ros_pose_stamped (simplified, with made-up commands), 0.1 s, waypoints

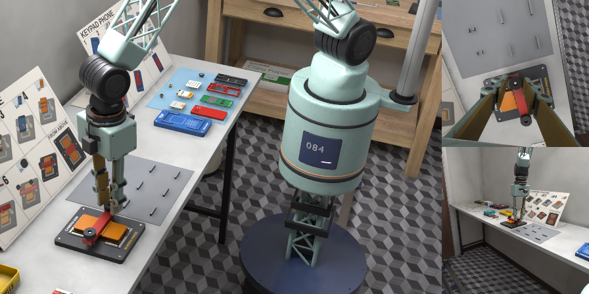R 732 -425 73, 0 0 -100, 38 92 0, 37. Camera 1781 153 1051, -79 -23 -56, -32 94 7
pose: {position: {x: 0.7323, y: -0.4254, z: 0.0734}, orientation: {x: 0.196, y: 0.981, z: 0.001, w: 0.001}}
gripper: {position: 0.0372}

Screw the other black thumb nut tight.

pose: {position: {x: 0.7316, y: -0.4254, z: 0.0734}, orientation: {x: -0.126, y: 0.992, z: 0.001, w: 0.001}}
